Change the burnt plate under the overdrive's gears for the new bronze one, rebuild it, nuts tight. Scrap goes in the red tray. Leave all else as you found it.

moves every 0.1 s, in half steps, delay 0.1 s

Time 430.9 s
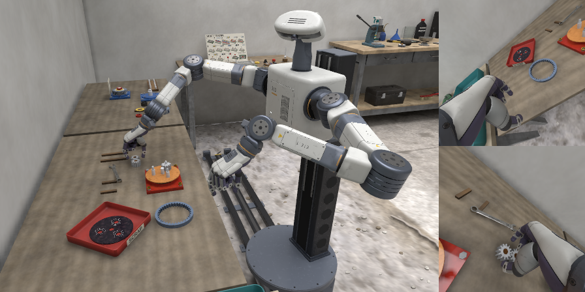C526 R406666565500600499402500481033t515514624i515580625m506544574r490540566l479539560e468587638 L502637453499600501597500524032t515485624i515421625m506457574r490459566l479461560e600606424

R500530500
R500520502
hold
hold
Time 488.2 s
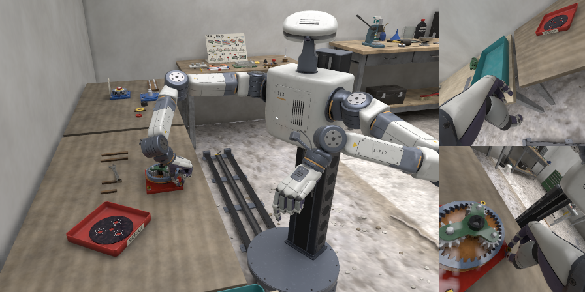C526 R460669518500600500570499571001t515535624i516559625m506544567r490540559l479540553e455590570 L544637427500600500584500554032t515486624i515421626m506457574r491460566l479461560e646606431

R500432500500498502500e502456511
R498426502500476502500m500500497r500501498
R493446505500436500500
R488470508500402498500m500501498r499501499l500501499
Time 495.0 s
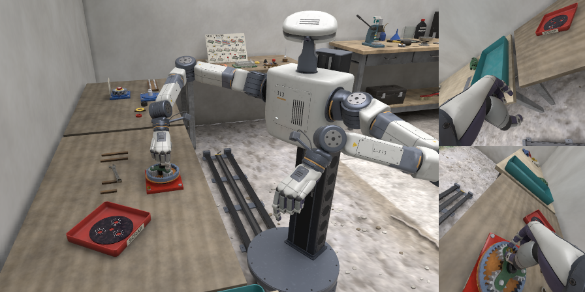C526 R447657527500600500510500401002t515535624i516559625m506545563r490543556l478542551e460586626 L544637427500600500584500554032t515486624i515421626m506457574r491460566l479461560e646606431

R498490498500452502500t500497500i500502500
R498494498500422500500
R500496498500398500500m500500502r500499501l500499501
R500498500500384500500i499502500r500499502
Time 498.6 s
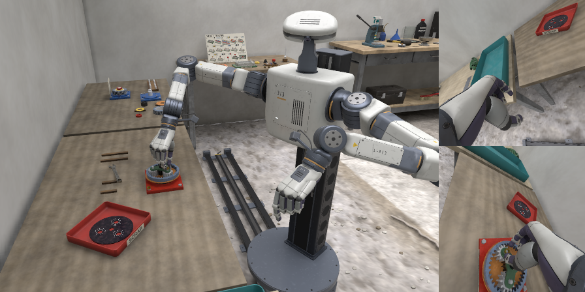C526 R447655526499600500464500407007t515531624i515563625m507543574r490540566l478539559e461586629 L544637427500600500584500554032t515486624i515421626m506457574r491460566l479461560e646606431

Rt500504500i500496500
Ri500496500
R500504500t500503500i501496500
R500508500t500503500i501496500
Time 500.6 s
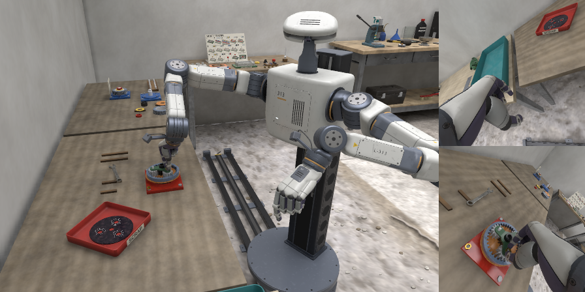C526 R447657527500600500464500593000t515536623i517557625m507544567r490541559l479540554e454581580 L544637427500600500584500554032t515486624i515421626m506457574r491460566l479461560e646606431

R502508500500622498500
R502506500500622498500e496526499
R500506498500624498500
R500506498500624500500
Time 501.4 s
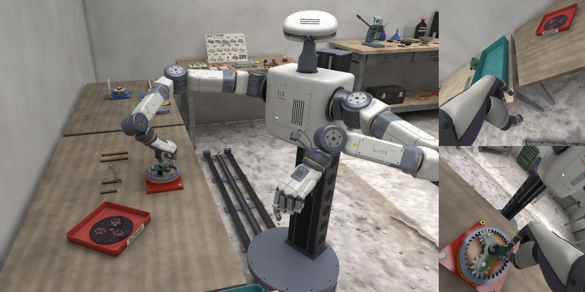C526 R447657526500600500596500528000t516536624i517557625m507544567r490542559l479540554e453587585 L544637427500600500584500554032t515486624i515421626m506457574r491460566l479461560e646606431

R500506500498624500500
R500506500498624500500
R498506500498622500500
R498508500498618500500e524490597
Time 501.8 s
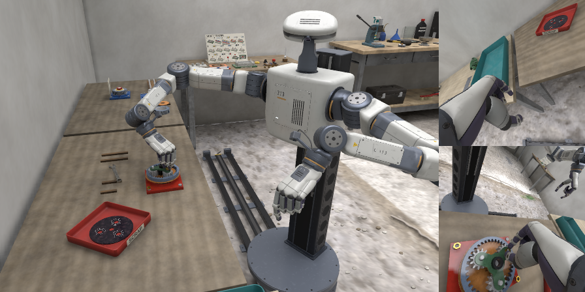C526 R447657526499600501585501448000t516536624i517557625m507544567r490542559l479540554e454588605 L544637427500600500584500554032t515486624i515421626m506457574r491460566l479461560e646606431

R498508500498612500500
R500508502498602500500
R500508502498584498500
R500506502498558498500
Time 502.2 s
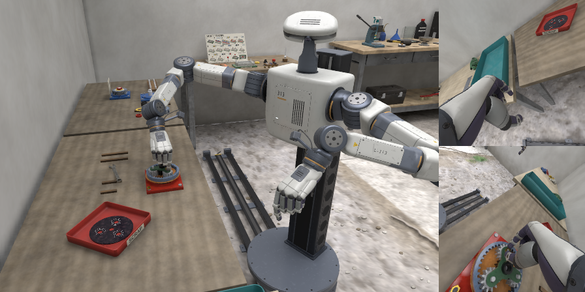C526 R447657526499600500529501404000t516536624i517557625m507544567r490542559l479540554e458586622 L544637427500600500584500554032t515486624i515421626m506457574r491460566l479461560e646606431

R500506500500530500500
hold
R500508500500502500500
hold
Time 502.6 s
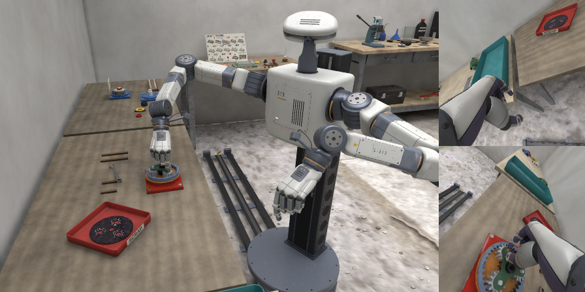C526 R447657526500600500510500401000t515536624i517557625m507544567r490542559l479540554e460584626 L544637427500600500584500554032t515486624i515421626m506457574r491460566l479461560e646606431

Rt502504499i500496499
R500504500t501502500i500498500
R500500500500498500500t500499500i500501500
R500498500502480500500t500497500i500503500
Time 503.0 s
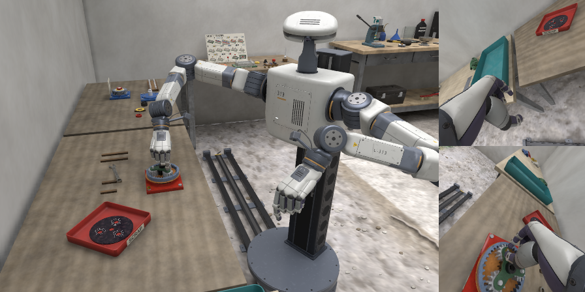C526 R447657526500600500510500401000t515535624i516558626m507544567r490542559l479540554e460584626 L544637427500600500584500554032t515486624i515421626m506457574r491460566l479461560e646606431

R500498502502454500500
R498496500500422500500e482532464
R498494500500396500500
R500496498500382498500i500502500m500500502r500500501l500500501
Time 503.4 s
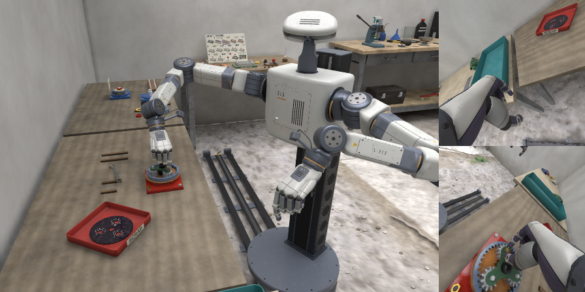C526 R447656527500600500545501411004t515533624i516560626m507544567r490542559l479540554e459587623 L544637427500600500584500554032t515486624i515421626m506457574r491460566l479461560e646606431

R501498496500378498500t500499500r500500502l500499502
R503500496500378498500i499502500m500500502r500501503l501498503
R502500498500376500500m500500502r500501503l501498503e487494388
R500498500500376500500m500500502r500500502
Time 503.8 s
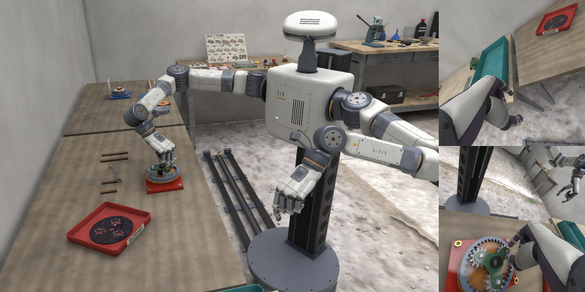C526 R447656526500600500596500473006t515532624i516562626m507544569r490542562l479539557e453590604 L544637427500600500584500554032t515486624i515421626m506457574r491460566l479461560e646606431

R498498500500376502500t500499501m499500502r500500502l500500502e499484396
R498498500502378502500m499500502
R498498502502378502500m500500502r500499501
R500500502502378502500m500500502r500499501l500501501e509476445
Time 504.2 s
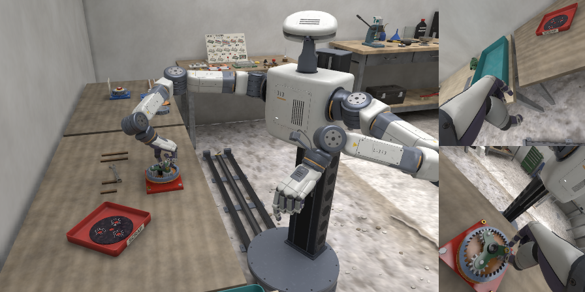C526 R448655526501600499585500553007t515531625i515563626m506543572r490542564l479538559e453588585 L544637427500600500584500554032t515486624i515421626m506457574r491460566l479461560e646606431

R500500502502378502500m500500502e512456451
R498498500502378502500r500499501e514444468
R498496500500380502500
R498498502500378502500
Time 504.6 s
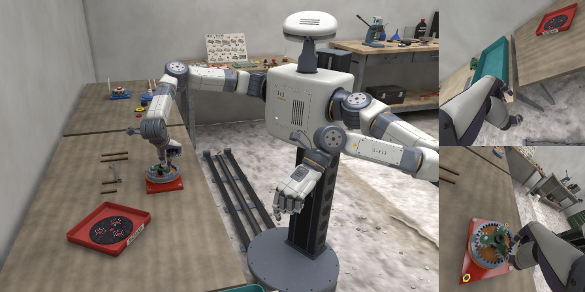C526 R448655526500600500518500598007t515531625i515563626m506543574r490541565l478539560e455582576 L544637427500600500584500554032t515486624i515421626m506457574r491460566l479461560e646606431

R500500502500378500500e502470525
R500500502500378500500
R500500500500380500500
R500500500500380500500
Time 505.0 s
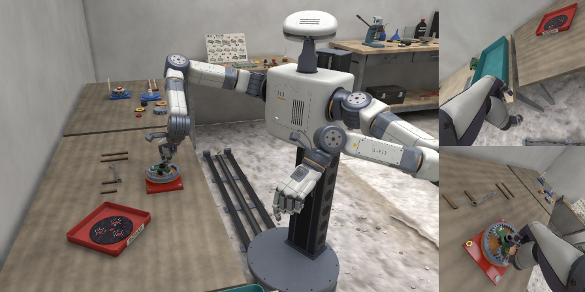C526 R447655527500600500439501579007t515531625i515563626m506543574r490540566l478539560e455575580 L544637427500600500584500554032t515486624i515421626m506457574r491460566l479461560e646606431

R500498500500378500500
R500500502500378500500e500514609
R500500500500382500500e501542626
R498500500500382500500
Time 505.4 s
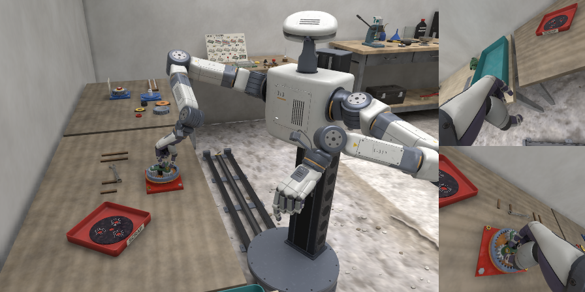C526 R448655527501600500400501508007t515531625i515563626m506543574r490540566l478539560e455574596 L544637427500600500584500554032t515486624i515421626m506457574r491460566l479461560e646606431

R498498500498384500500e520550629
R498500502498392500500
R498502502498400500500
R496504501498410500500
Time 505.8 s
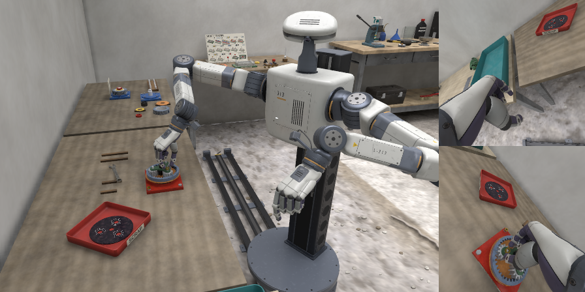C526 R448655527500600501423501436007t515531625i515563626m506543574r490540566l478539560e458583620 L544637427500600500584500554032t515486624i515421626m506457574r491460566l479461560e646606431

R496504499498422500500
R496504499498442500500e508516522
R498502500498466500500
hold
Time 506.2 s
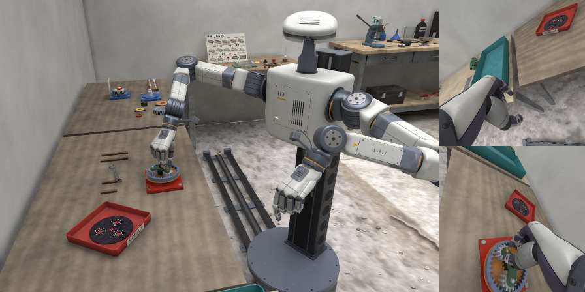C526 R447656526500600501462500408007t515531625i515563626m506543574r490540566l478539560e461586629 L544637427500600500584500554032t515486624i515421626m506457574r491460566l479461560e646606431

hold
hold
R498500500t500507500i501494500
hold
R498502500i501494500
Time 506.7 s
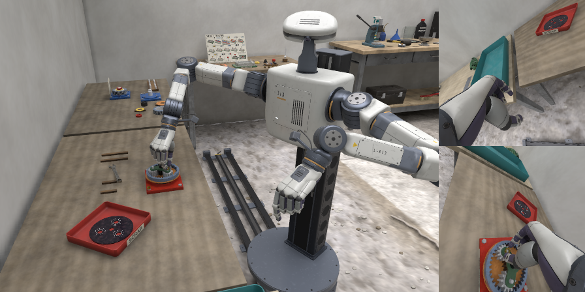C526 R447656526500600500464500407003t515534625i516560626m506543574r490540566l478539560e461587629 L544637427500600500584500554032t515486624i515421626m506457574r491460566l479461560e646606431

R500504500t500505498i500495498l501500499
R500508500t500502499i500498500l501500500
R500510500500504498500
R500512500500522498500
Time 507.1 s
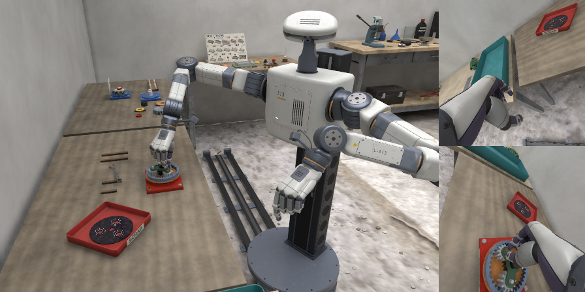C526 R447656526500600500464500407000t515537624i516556626m506543574r490540566l479539559e461587629 L544637427500600500584500554032t515486624i515421626m506457574r491460566l479461560e646606431

R500512502502546500500t501506498i501495498m500500499r500500499l500500499
R500512502502574500500t501507498i501494497m500500497r500500497l500500497
R500512500500592500500t501505499i500495498
R500512500500606500500t501503499i500497499m500500497r500500497l500500497
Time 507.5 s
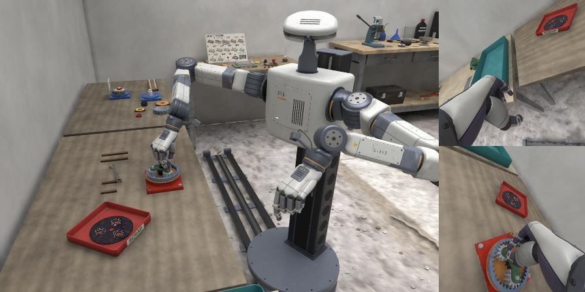C526 R447656526500600500434500425000t515541623i517553624m506543572r490540564l479539558e460587627 L544637427500600500584500554032t515486624i515421626m506457574r491460566l479461560e646606431

R498512502502616500500t502506498i501495498m500500497r500500497
R498512502502620498500m500500497l501501498
R500512502502624498500m500500497r500500497l501501498e477494376
R500512502502624500500t502507498i501495498m500500497l501501498
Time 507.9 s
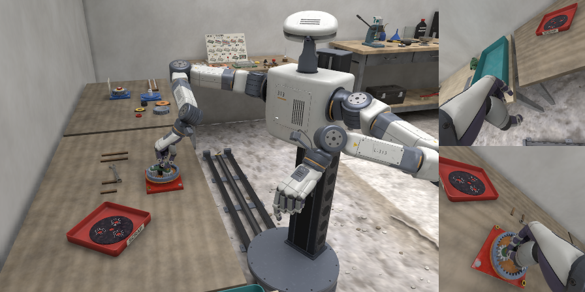C526 R447656527501600499400501493000t514541623i517552624m506544568r490540561l479540555e455587611 L544637427500600500584500554032t515486624i515421626m506457574r491460566l479461560e646606431

R502512502502622500500m500500497r500501497l500500498
R502512500502624500500m500500497l500500498e500486392
R502512500502624498500m500500497r500501498l500501498e509456398
R502512500502624498500m500501498e513460413
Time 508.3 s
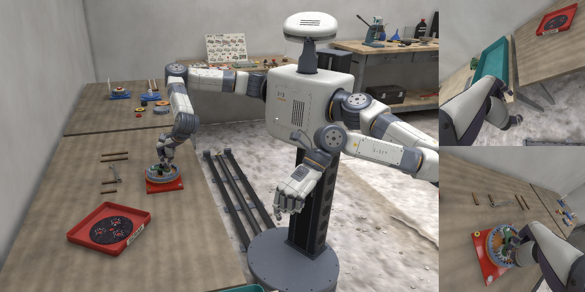C526 R447656527500600499427501569000t514541623i517553624m506544565r490541558l479540552e453586590 L544637427500600500584500554032t515486624i515421626m506457574r491460566l479461560e646607431

R502512500502624498500e509494437
R502512500502622498500m500501499r500501499l500501499e507500457
R500512500500624498500e502510474
R502512500500622500500
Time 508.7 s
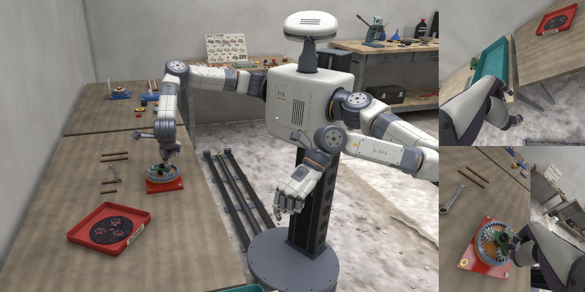C526 R447656527500600500502500600000t515541623i517553624m506545563r490542556l478542551e455581576 L544637427500600500584500554032t515486624i515421626m506457574r491460566l479461560e646606431

R502512498500624500500
R500512498500622498500
R500512500500622498500
R500512498500624500500
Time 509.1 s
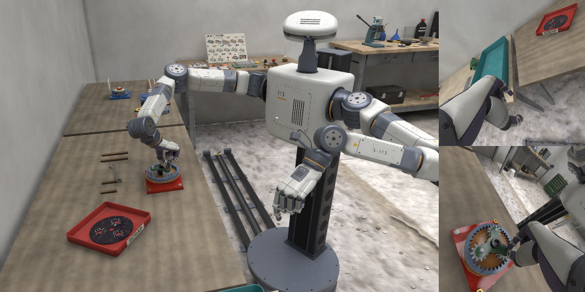C526 R448656527500600500575500566000t515541623i517553624m506545563r490542556l478542551e454584578 L544637427500600500584500554032t515486624i515421626m506457574r491460566l479461560e646606431

R500512498500622500500
R500512500500624500500
R498512500500624498500
R498512500500624498500
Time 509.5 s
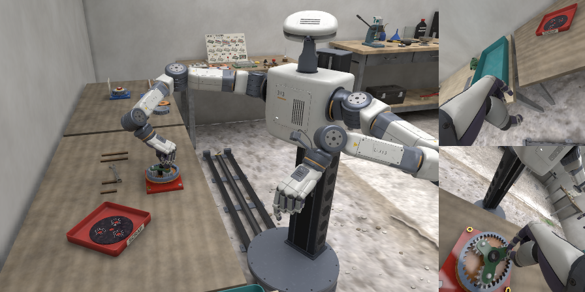C526 R448656526499600500599501489000t515541623i517552624m506545563r490542556l478542551e453587593 L544637427500600500584500554032t515486624i515421626m506457574r491460566l479461560e646606431

R498512500498622500500e518498609
R498512500498620500500e525488604
R498512502498614500500
R498512502500602498500
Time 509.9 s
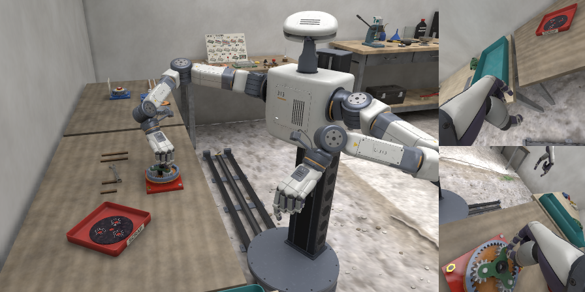C526 R447656526499600500560501420000t515541623i517552624m506545563r490542556l478542551e456586614 L545637428500600500584500554032t515486624i515421626m506457574r491460566l479461560e646606431

R500512502500584498500e519498552
R500512502500562500500e514504537
R500512502498532500500
R500512502500512500500
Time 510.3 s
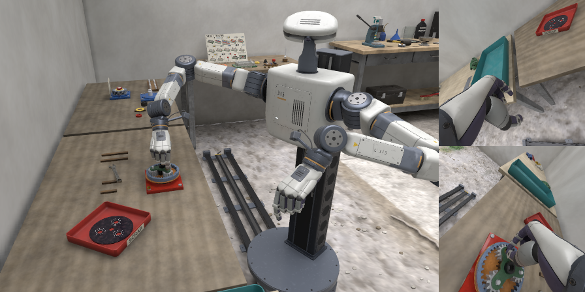C526 R447656526500600500512500401000t515541623i517552624m506545563r490542556l478542551e460585625 L544637427500600500584500554032t515486624i515421626m506457574r491460566l479461560e646606431

hold
hold
R500508502r499501500
R500504502500496498500t501504499i500497499m500500502r499500501l500499501
R500502502500478498500t501497500i499503500m500499505r500501504l501498504
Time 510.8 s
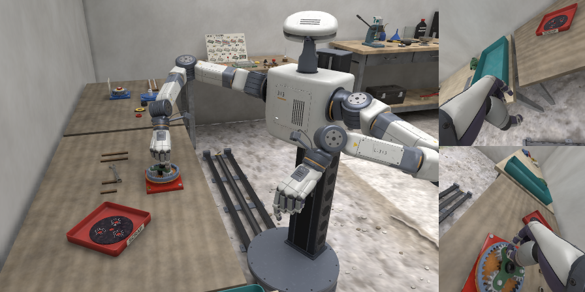C526 R447656526500600500510500401000t515541623i517553624m506545563r490542556l478542551e460585626 L544637427500600500584500554032t515486624i515421626m506457574r491460566l479461560e646606431

R500500500502452500500t500491501i498509501m500500507r500499505l501499505
R500498500502418500500t500490501i498509501m500499508r500498508l501498507e481522458
R500496498500394500500t500491501i499508501
R500496498498382498500t500496501m500499504r500498503
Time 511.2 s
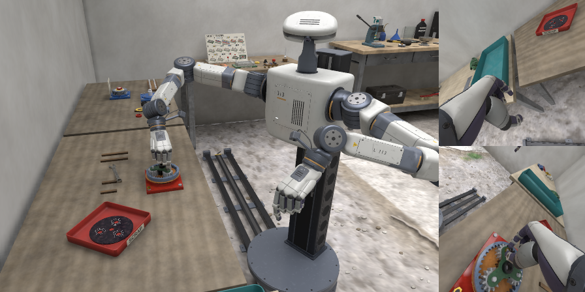C526 R447656527499600501539501408003t515534624i516560625m506544570r490541562l479540556e458587622 L544637427500600500584500554032t515486624i515421626m506457574r491460566l479461560e646606431

R500496498498378500500i500501501r500500502l500500501
R500498498500378500500
R500500498500378500500
R500500498502378500500e493488385
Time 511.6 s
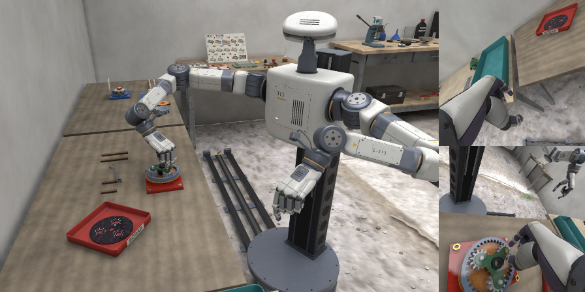C526 R447655526500600499594500465008t515530625i515563626m506543574r490540566l479539559e453590604 L544637427500600500584500554032t515486624i515421626m506457574r491460566l479461560e646606431

R500500500502378500500
R500498502502378502500
R500500502502378502500e508484430
R500500502502376502500e510472443
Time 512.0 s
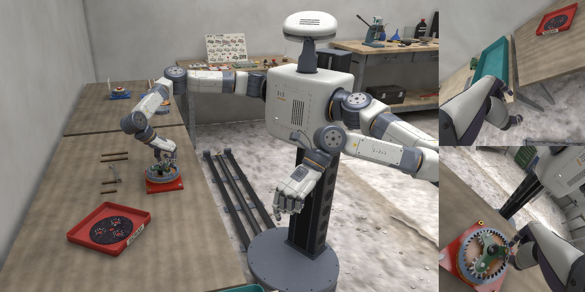C526 R448655526501600499589500545008t515530625i515563626m506543574r490540566l479539559e453588585 L544637427500600500584500554032t515486624i515421626m506457574r491460566l479461560e646606431

R498500500502378502500e511462457
R498498500500376502500e511452469
R498498500500378502500
R500498502500378500500e507458507
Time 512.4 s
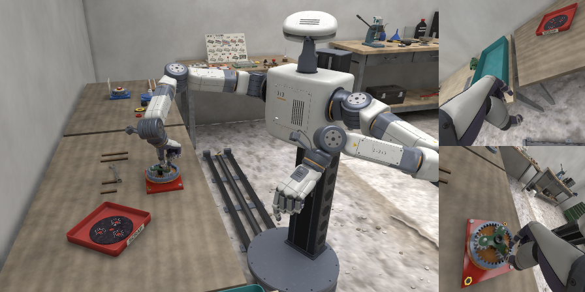C526 R447656526500600500526500597008t515530625i515563626m506543574r490540566l479539559e455582576 L544637427500600500584500554032t515486624i515421626m506457574r491460566l479461560e646606431

R500500502502380500500
R500500502500380500500
R500500500500380500500
R500500500500378500500
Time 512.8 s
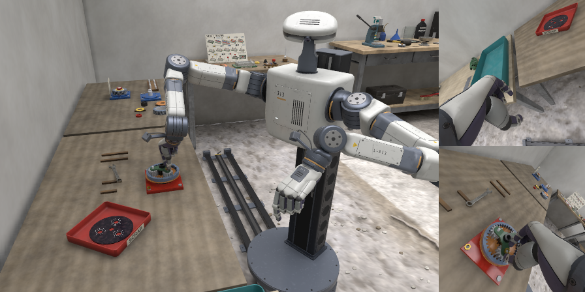C526 R447655527500600500446500584008t515530625i515563626m506543574r490540566l479539559e455575580 L544637427500600500584500554032t515486624i515421626m506457574r491460566l479461560e646606431

R500498500500378500500e497500591
R500500500498380500500e497526615
R500500502498380500500e504538631
R498500502498382500500
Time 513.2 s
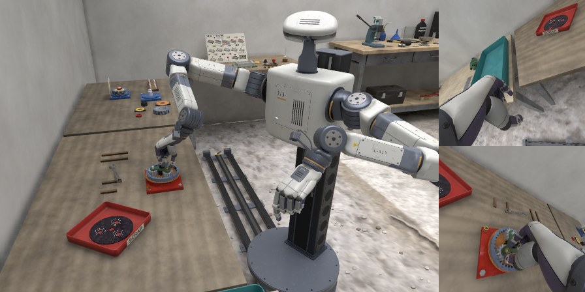C526 R447655526501600500401501516008t515530625i515563626m506543574r490540566l479539559e455575597 L544637427500600500584500554032t515486624i515421626m506457574r491460566l479461560e646606431

R498500500500386500500e521544627
R498500500498394502500
R498504502498402500500
R496504501498410500500
